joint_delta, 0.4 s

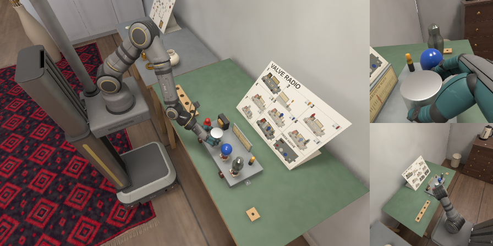R joints 16 40 -32 128 2 -43 89, 412 -358 114, 78 -16 -60, -21 -98 0, 49, tips 15 7 105, 20 68 105, 5 68 105. Torso joints 586. Base. Camera 130 -727 835, 21 55 -81, 91 -42 -5

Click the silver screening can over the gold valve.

R506530511488509488505485t500539489i498480496m499481495 B500500500
